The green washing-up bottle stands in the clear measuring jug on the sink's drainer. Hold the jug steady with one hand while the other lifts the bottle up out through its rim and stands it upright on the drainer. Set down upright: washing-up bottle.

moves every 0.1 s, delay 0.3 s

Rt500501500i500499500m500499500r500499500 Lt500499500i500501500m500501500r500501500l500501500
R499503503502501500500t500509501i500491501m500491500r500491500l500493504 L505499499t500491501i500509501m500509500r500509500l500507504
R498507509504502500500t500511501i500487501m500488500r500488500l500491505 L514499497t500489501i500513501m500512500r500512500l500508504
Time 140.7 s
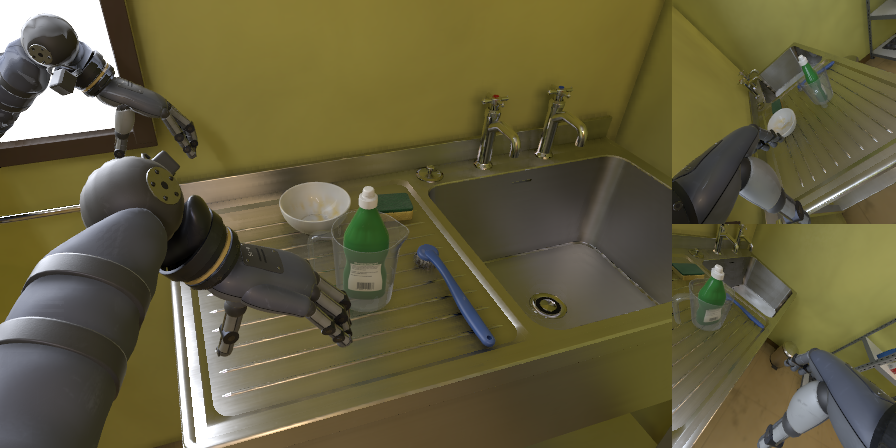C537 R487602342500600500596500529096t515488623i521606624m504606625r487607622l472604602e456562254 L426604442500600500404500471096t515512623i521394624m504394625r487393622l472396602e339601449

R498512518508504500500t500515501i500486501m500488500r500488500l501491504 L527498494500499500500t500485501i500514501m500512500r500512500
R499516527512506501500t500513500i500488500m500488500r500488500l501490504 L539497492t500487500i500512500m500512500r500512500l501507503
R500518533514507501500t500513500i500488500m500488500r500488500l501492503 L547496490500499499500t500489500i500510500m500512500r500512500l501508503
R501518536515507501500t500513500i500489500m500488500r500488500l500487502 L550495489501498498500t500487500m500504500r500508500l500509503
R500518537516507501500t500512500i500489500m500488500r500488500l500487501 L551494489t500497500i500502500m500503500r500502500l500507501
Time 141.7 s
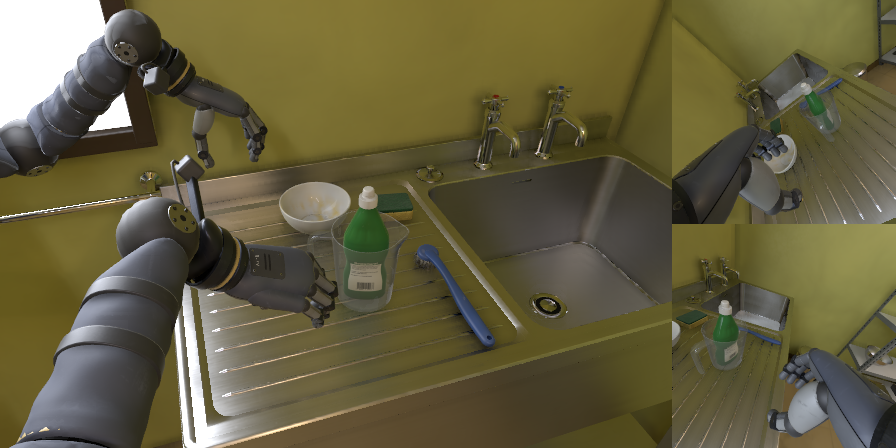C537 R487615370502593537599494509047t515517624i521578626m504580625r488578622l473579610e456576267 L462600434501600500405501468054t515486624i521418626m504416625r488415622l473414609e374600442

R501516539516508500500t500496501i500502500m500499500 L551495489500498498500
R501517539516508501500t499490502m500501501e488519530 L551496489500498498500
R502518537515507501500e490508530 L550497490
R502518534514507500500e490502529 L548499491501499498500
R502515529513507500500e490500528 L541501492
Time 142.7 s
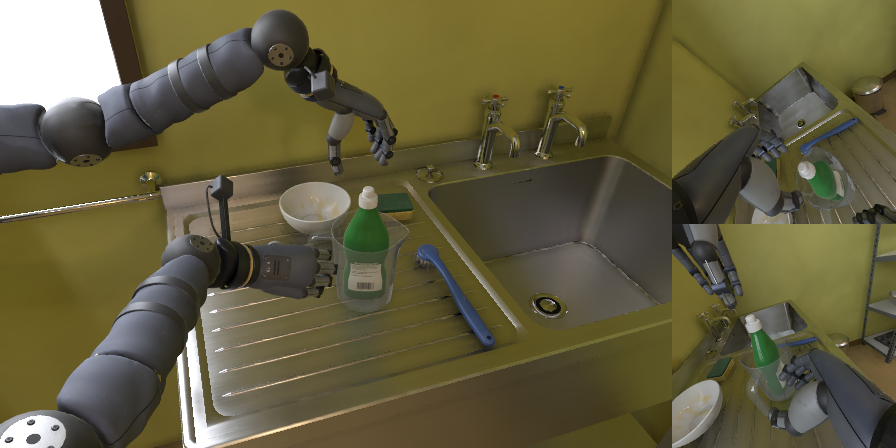C537 R490633409515561577598499481040t515520624i521574625m504574625r488575622l473577609e447590298 L513597423503600502407503463058t515490624i521417626m504416625r488416622l472414609e413579414

Re500499501
hold
R500500500t500501500m500499500r500499500l500499500 L499501500t500499500i500501500m500501500r500501500
R500503504t500506500i500495500m500495500r500495500l500495500 L500505500t500495500i500505500m500505500r500505500l500504500
R501507510499501500500 L500512500
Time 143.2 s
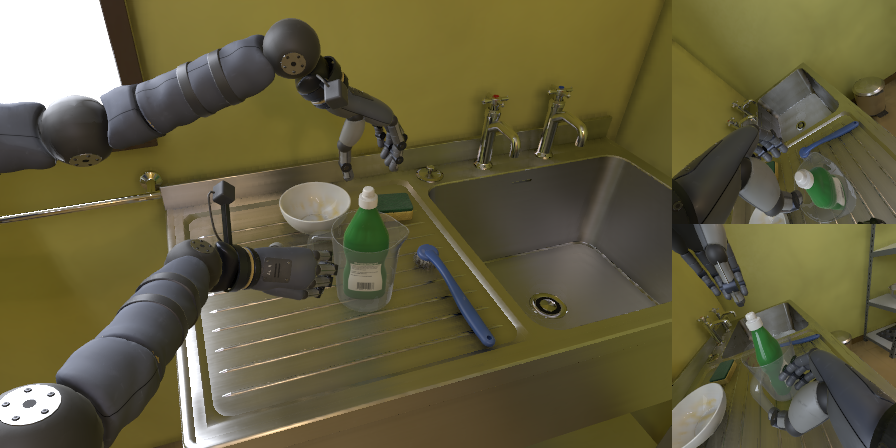C537 R490634411517558579598500479040t515519624i521574625m504574625r488575622l473577609e446588302 L516599422504600502407504463058t515490624i521417626m504416625r488416622l472414609e415577410

R502511515m500495500r500495500l500495500 L500519500i500505500m500505500r500505500l500504500
R502513519500502500500t500504500i500495500m500495500r500495500l500495500 L500522501t500496500i500505500m500505500r500505500l500504500
R502512518t500504500m500495500r500495500l500495500 L500522501t500496500i500505500m500505500r500505500l500504500
R502510514500502500500t500504500i500495500m500495500r500495500l500495500 L500518500t500496500i500505500m500505500r500505500l500504500
R502506509t500504500i500495500m500495500r500495500l500495500 L500513500t500496500i500506500m500505500r500505500l500504500
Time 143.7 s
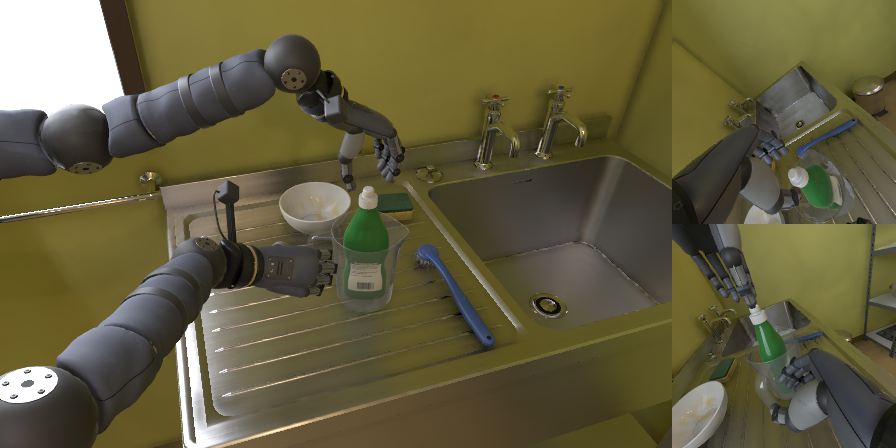C537 R491638416518559579598500478029t515525624i521570625m504569625r488570622l473572609e442589307 L516605422504600502407504463048t515485624i521422626m504422625r488421622l472418609e414580410

R501504506t500504500i500495500m500495500r500495500l500495500 L500507499t500496500i500506500m500505500r500505500l500504500
Rt500504500i500495500m500495500r500495500l500495500 L500504499t500496500i500506500m500505500r500505500l500504500
Rt500504500i500495500m500495500r500494500l500495500 Lt500495500i500506500m500505500r500505500l500504500
R500500500t500504500i500495500m500495500r500494500l500495500 Lt500495500i500506500m500505500r500505500l500504500
Rt500505500i500495500m500495500r500494500l500495500 Lt499500500i500506500m500505500r500505500l500505500
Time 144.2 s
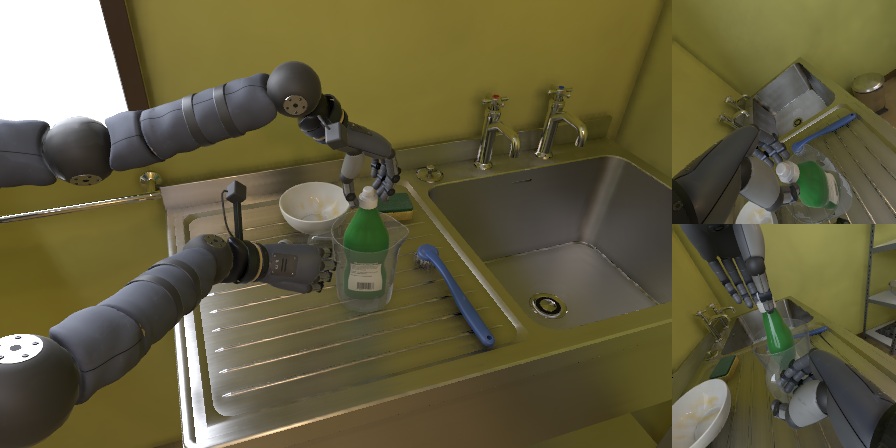C537 R492642422519559578597500476016t515531624i521562625m504561625r488562622l472564609e433592318 L516613422504600502407504463034t515479625i521431626m504430625r488429622l472425609e413585410

Rt500500499i500495500m500495500r500494500l500495500 Lt500501500i500504500m500505500r500505500l500505500
Rt500499500i500495500m500500499r500495500l500495500 Li500501500m500505500r500505500l500505500
Rt500502500i500496500m500498499r500496500l500495500 Lm500505500r500505500l500505500
Rt500509498i500499499m500498498l500496500 Lt500497499i500503499m500501499r500507500l500507500
Rt501513497i500498498m500496499 Lt500492499i500506499l500508500
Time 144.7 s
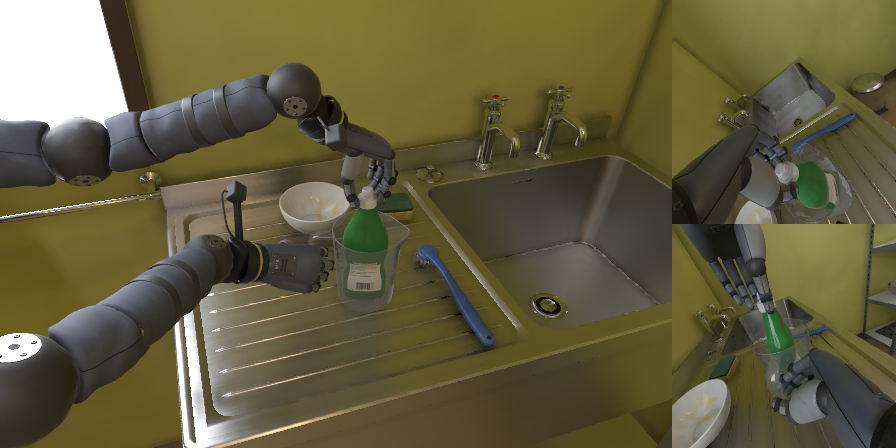C537 R492642422520559578597500476008t515533625i521555626m504557627r488553622l472556609e433593318 L516613422504600502407504463027t515479625i521437626m504437626r488437622l472432609e413585410

Ri500497498r500497499 Lt500489498i500507498m500501499
Lt500492499i500505499
Ri499496499m500495498r501496498 Lt501493499
Rr501496498 Li499506498m500503499
Lt502489498i499508498m500504499
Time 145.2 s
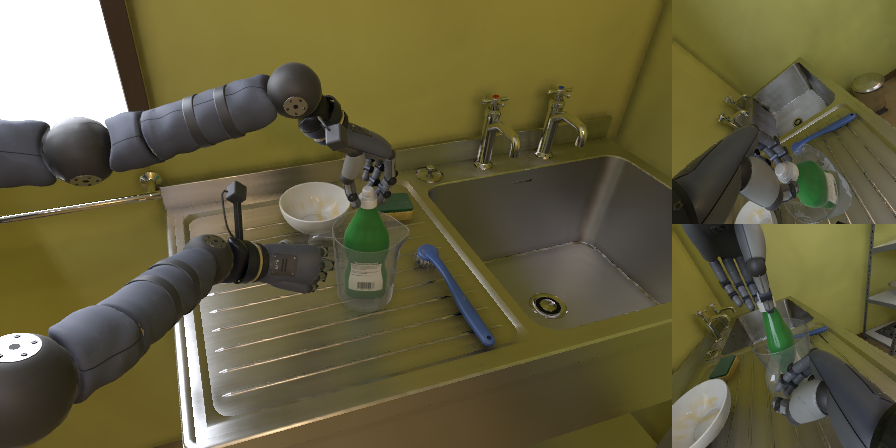C537 R492642423519559578597500476006t515535625i521555625m504557626r487551623l472552609e433593318 L516613422504600502407504463024t514477624i521438626m504437625r488444622l472441609e413585410

Lt502485496i499510497m500505498
Lt502484496
Lt501483496i499512496m500506498r500502500l500502500
L500499500t501483496
L500498500
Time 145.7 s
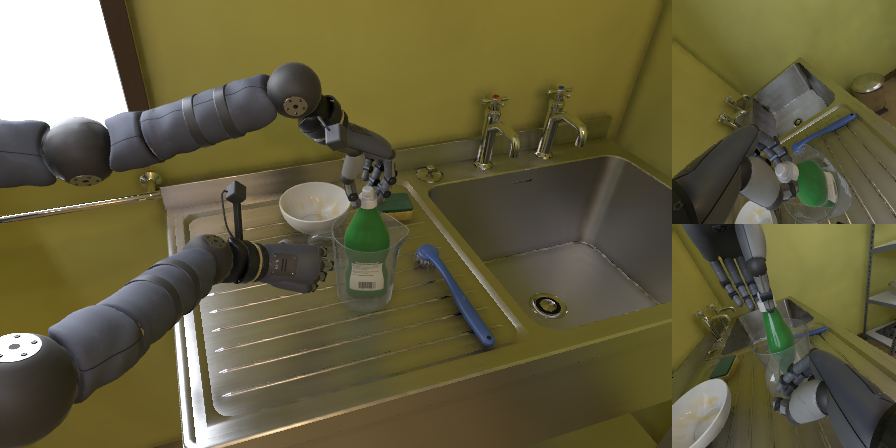C537 R492642423519559578597500476006t515534625i521554625m503556626r487551622l472552609e433593318 L516613422504600502407504463023t515476624i521438626m504438625r488444622l472442609e413585410

L500492500t501482496i500513496
L500485499
L500473499500500499500t501480495m501506498
L499462499t502478494i499514495m501507497
L499452499
L499446499i498515495
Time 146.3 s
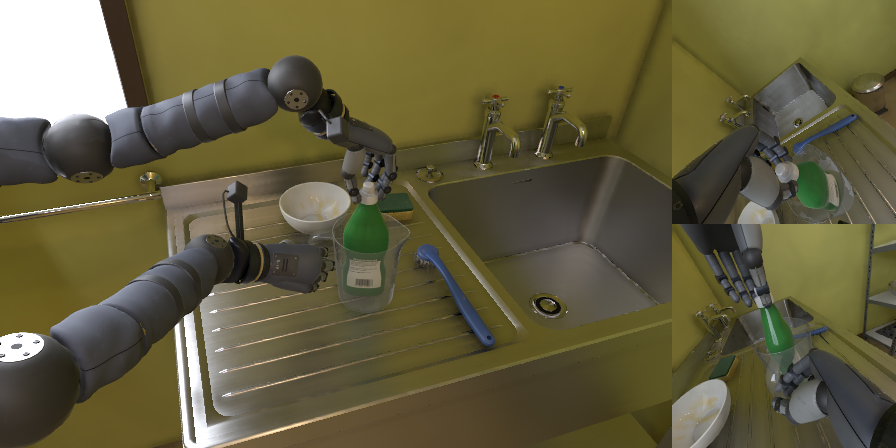C537 R492642423519559578597500476006t515534625i521554625m503556626r487551622l472552609e433593318 L516610423503600501407504463023t514476625i522438626m503439626r488446622l472444609e414584410

Rt500511497m501497499 L499444499
L497445500
L487451505
L473460511
L461472518
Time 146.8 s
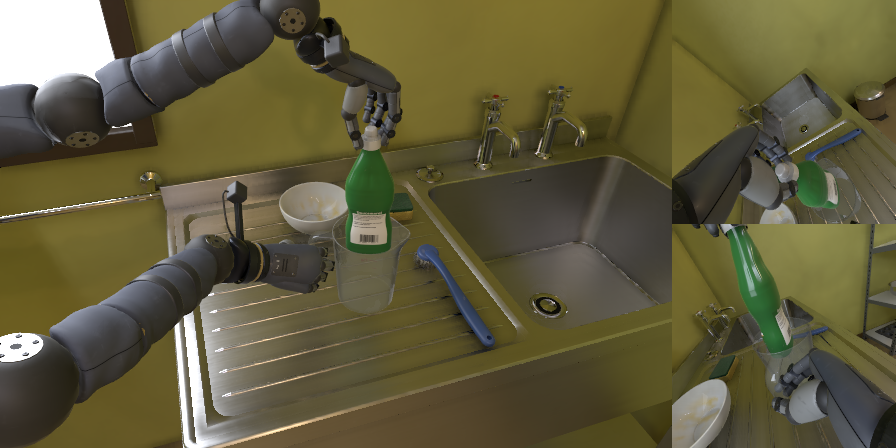C537 R492642422519559578597500476006t515534625i521554625m504556626r487551622l472552609e433593318 L516584423504600501407505463023t514476625i521438626m504439626r488446622l472444609e417569408

L455483522e478517539
L452492523e475520537
L451498522e473522534
L452504521
L453509521
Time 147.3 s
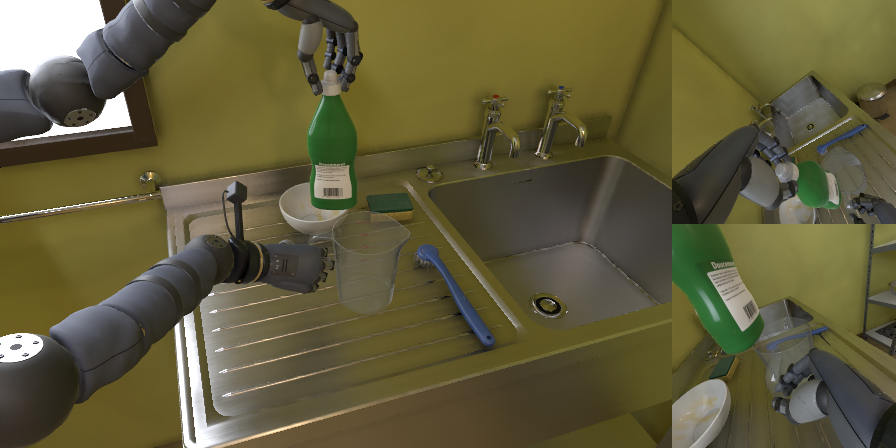C537 R492642423519559578597500476006t515534625i521554625m504556626r487551622l472552609e433593318 L499568431505600502407505463023t514476625i521438626m504439626r488446622l472444609e411567419

L457518519
L461528517
L473539513
L487546506
L496548501
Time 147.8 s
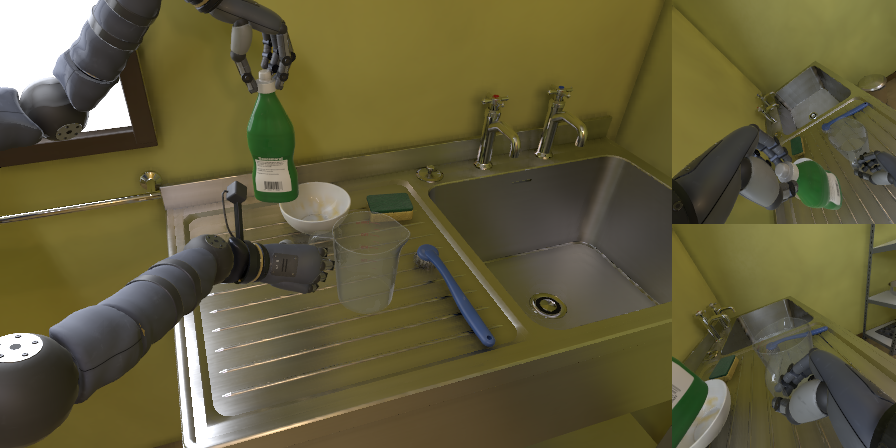C537 R492642422519559578597500476006t515534625i521554625m504556626r487551622l472552609e433593318 L474574443505600502407505463023t514476625i521438626m504439626r488446622l472444609e394581436

L499547499
L499540499
L499532499
L499523500
L499515499
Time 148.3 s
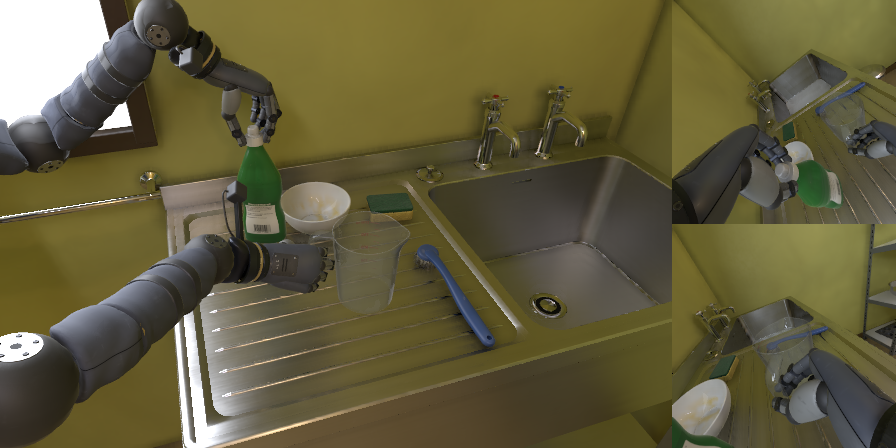C537 R492642423519559578597500476006t515534625i521554625m504556626r487551622l472552609e433593318 L469599445504600501407504463023t514476625i521438626m504439626r488446622l472444609e380598440

L500506499
L500501498
hold
hold
hold
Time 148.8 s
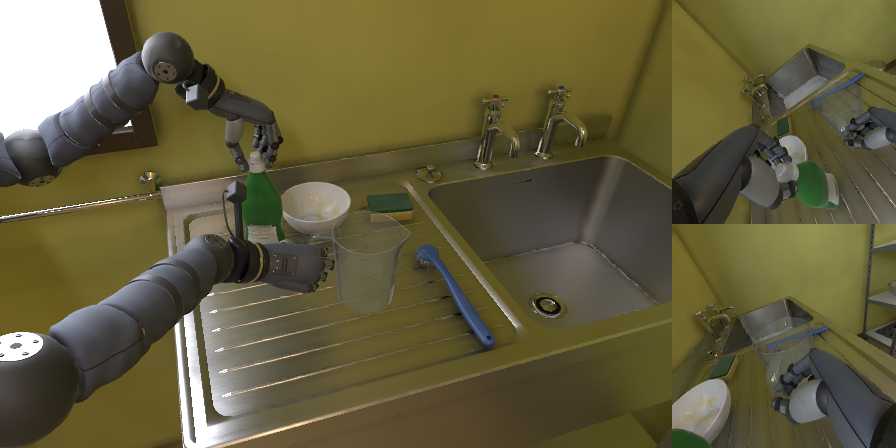C537 R492642423519559578597500476006t515534625i521554625m504556626r487551622l472552609e433593318 L469610446504600501407505463023t514476625i521438626m504439626r488446622l472444609e375604440

hold
hold
L499496499
hold
hold
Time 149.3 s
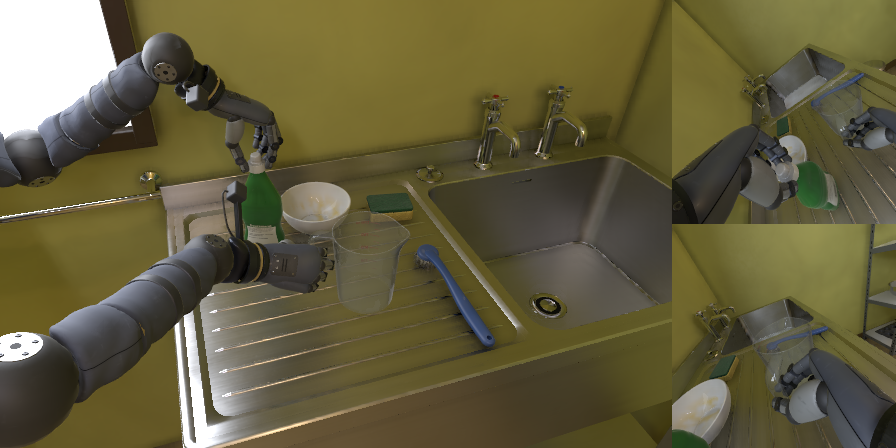C537 R492642423519559578597500476006t515534625i521554625m504556626r487551622l472552609e433593318 L469610445504600501407505463023t514476625i521438626m504439626r488446622l472444609e375604439

L500498499
hold
L500499499
L499502499
L499505499
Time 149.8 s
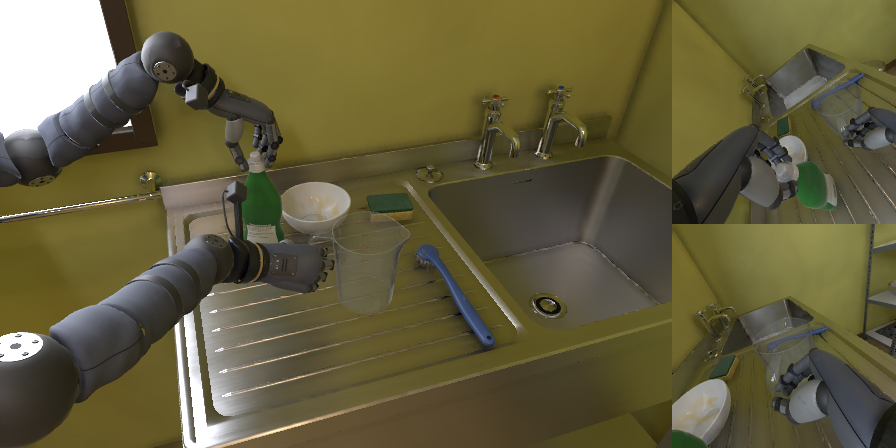C537 R492642423519559578597500476006t515534625i521554625m504556626r487551622l472552609e433593318 L469609445504600501407505463023t514476625i521438626m504439626r488446622l472444609e375604440

L499506500
L499506499
L500504499
L500501499
hold
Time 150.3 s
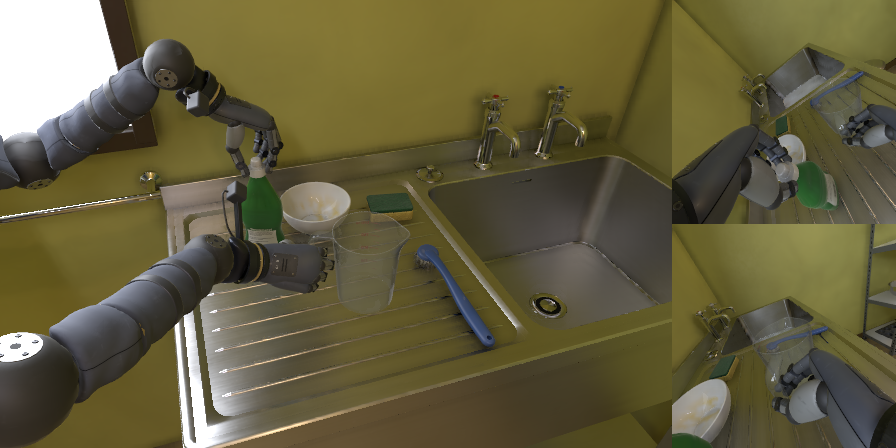C537 R492642423519559578597500476006t515534625i521554625m504556626r487551622l472552609e433593318 L469612445504600501407505463023t514476625i521438626m504439626r488446622l472444609e375605439

Rt499511497m500498500r501496498
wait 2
Rt499508498i500498499r501497498 L500500499t502485497i500511497m500505498
Rt500502500i500499500m500499500r500499500 Lt501495499i500503499m500501499
Rt500499500i500501500m500501500r500501500l500501500 Lt500501500i500499500m500499500r500499500l500499500
Rt500498500i500502500m500502500r500502500l500503500 L499500500t500502500i499498500m500498500r500497500l500497500
Rt500497499i500503499m500504499r500504500l500504500 Lt500503500i499497500m500497500r500496500l500496500
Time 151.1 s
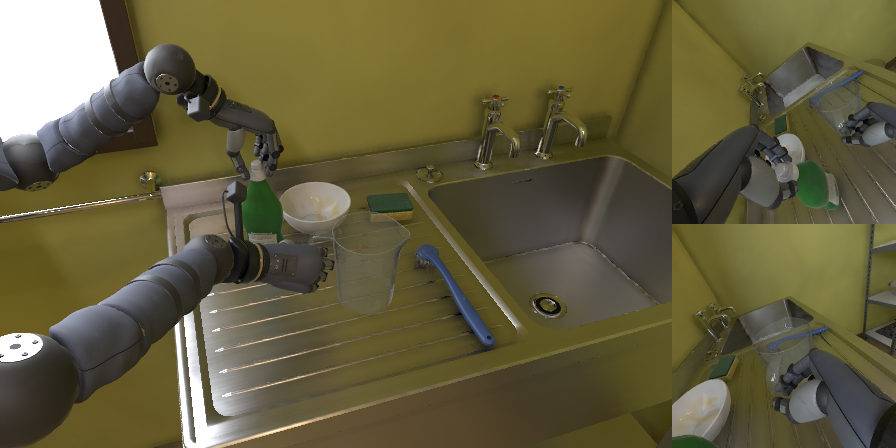C537 R492642422520559578597500476006t515535625i521554626m504556627r487551622l472552609e433593318 L469614445505600501407505463023t514476625i521438626m504439626r488446622l472444609e374606439

Rt500496499i500505499m500505499r500506500l500506500 Lt500504500i500495500m500495500r500494500l500494500
Rt500494499i500509500m500508499r500514500l500512500 Lt500510499i500485498m500486499r500482500l500480500
Rt500496500r500512500l500509500 Lt500516499i500476497m500483499r500476500l499477501
Rt500498500m500503500l500508500 Lt500519500i500475498m500478500r500472500l498473499
Rl500505500 Lt500512500i500485500m500483500r500481500l500481497
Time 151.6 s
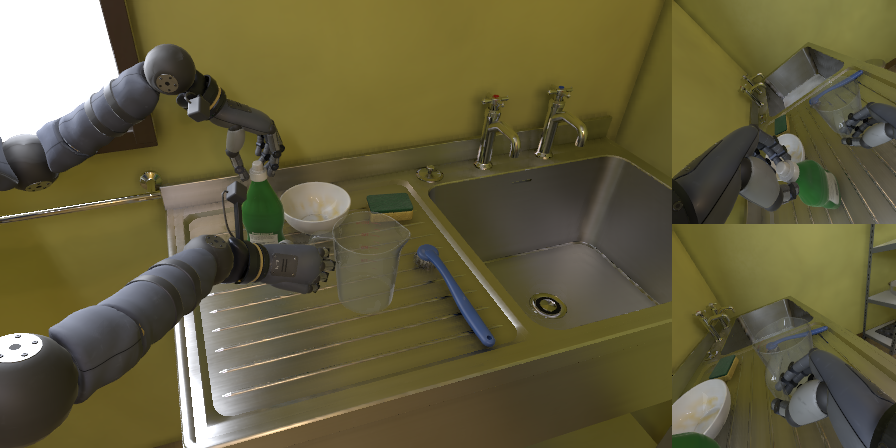C537 R492642422519559578597500476013t515531625i521558625m504560626r487554622l472556609e433593318 L469614445504600501407505463030t515479625i520433627m504435626r488442622l472440609e374606439

Rt500501500 Li500495501r500487500l501490497
Li500501501
Rm500500499 Ll501498499
R499499500
hold
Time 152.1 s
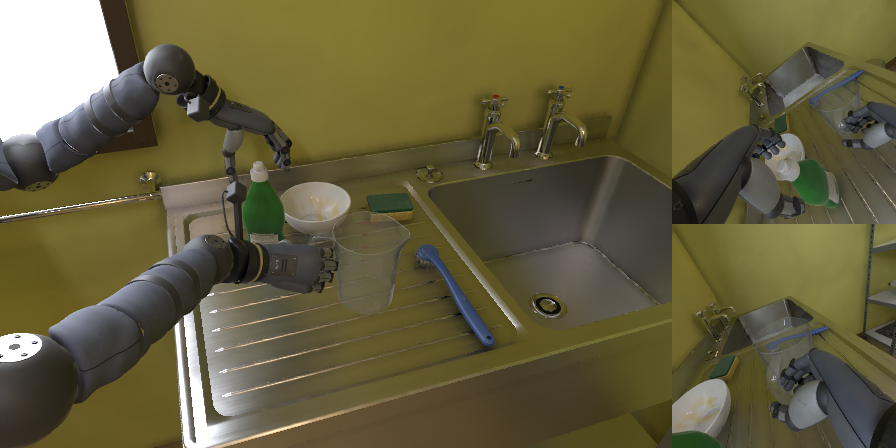C537 R492642422519559578597500476023t515528624i521565625m504566626r487566622l472567609e433593318 L468614445504600501407505463075t515498624i521407625m504409625r488410622l472408608e374606439

R499500500
R499499499 L500498500
R498496495 L500493500
R497492489 L500487499
R496487482 L500479499
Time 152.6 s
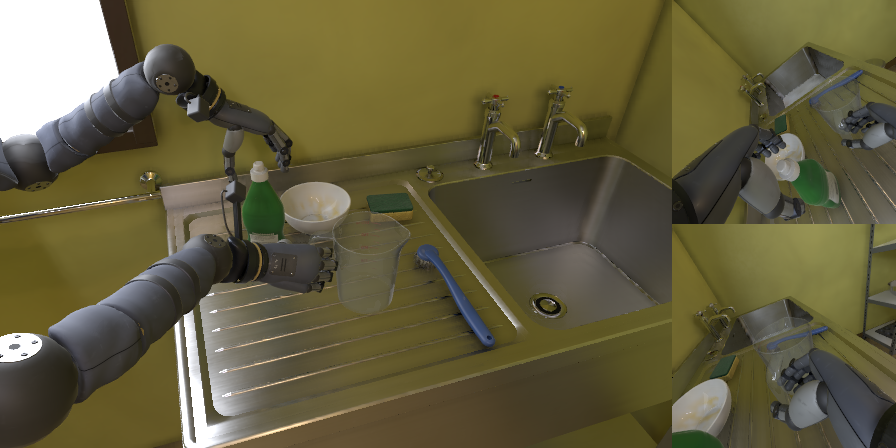C537 R492642423520559578597500476022t515528624i521565625m504565625r487566622l472568609e433593318 L468614445504600501407505463076t514499624i521408626m504408625r488407622l473409609e374606439

R495483477 L500472499
R494480473 L500465499
R493479471 L500463499
R493479472 L500464500
R494482476 L499469500
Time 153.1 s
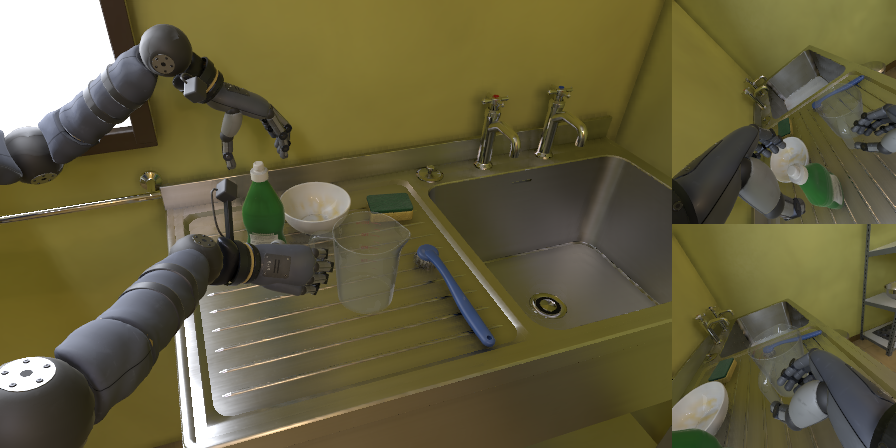C537 R490637416520559578597500475022t515528624i521565625m504565625r487566622l472568609e442589308 L469605445504600501407505463076t514499624i521408626m504408625r488407622l473409609e377602440

R496487483 L499478500
R498492490 L500487500
R499496496 L500494500
hold
hold
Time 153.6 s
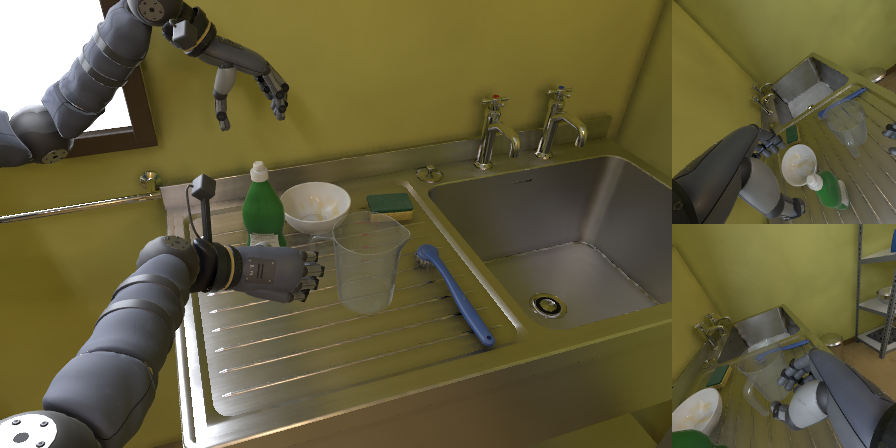C537 R486627402520559578597500476022t515528624i521565625m504565625r487566622l472568609e451584293 L468588445504600502407505463076t514499624i521408626m504408625r488407622l473409609e383593440

L500500500
hold
L500500500
L500501501
hold
L500500500
hold
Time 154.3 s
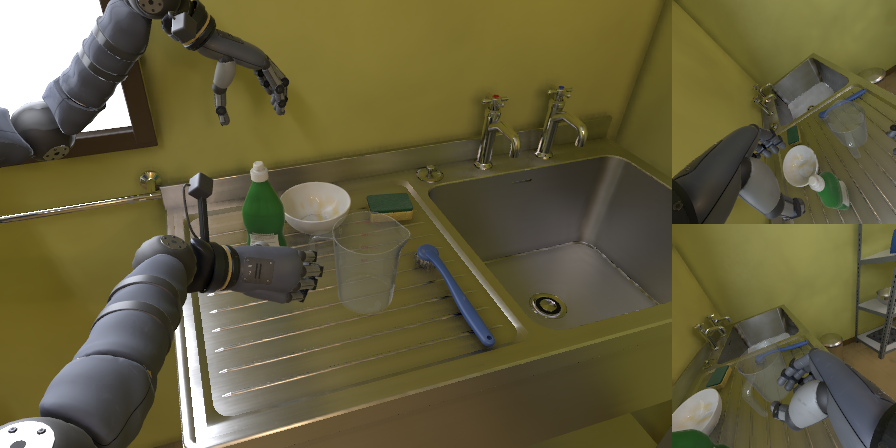C537 R486626401519559578597500476022t515528624i521565625m504565625r487566622l472568609e451583291 L469586445504600502407505463076t514499624i521408626m504408625r488407622l473409609e384592440

hold
hold
hold
hold
hold
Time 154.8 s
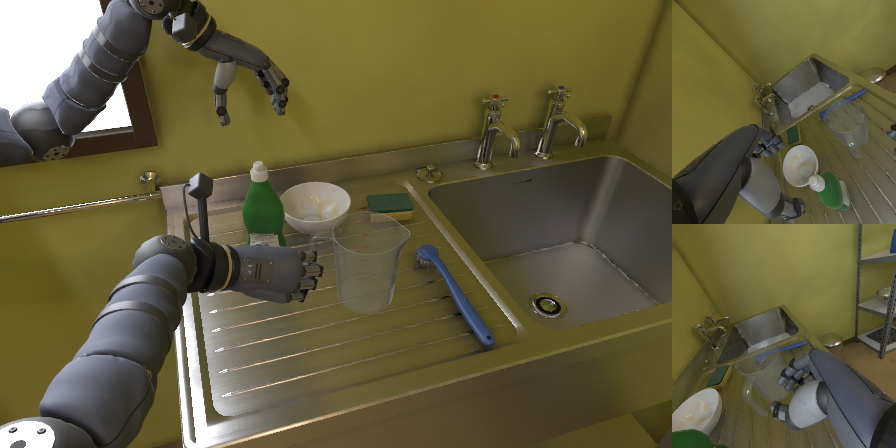C537 R486626401519559578597500476022t515528624i521565625m504565625r487566622l472568609e451583291 L469586445504600502407505463076t514499624i521408626m504408625r488407622l473409609e384592440

hold
hold
hold
hold
hold
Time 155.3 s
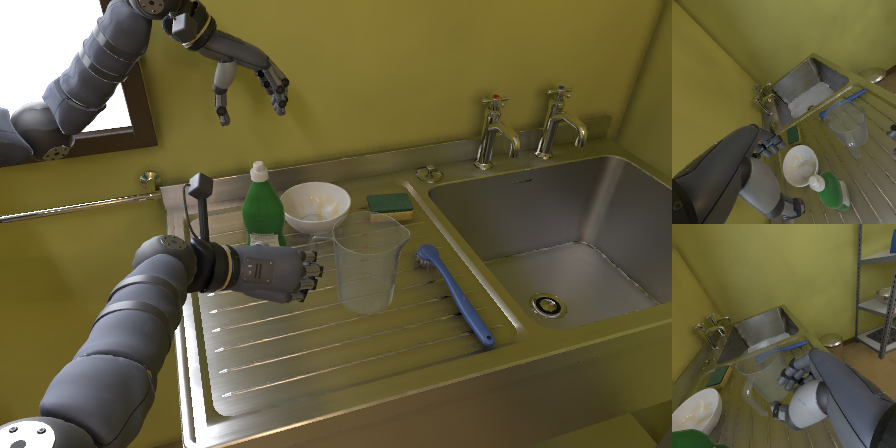C537 R486626401519559578597500476022t515528624i521565625m504565625r487566622l472568609e451583291 L469586445504600501407505463076t514499624i521408626m504408625r488407622l473409609e384592440

done
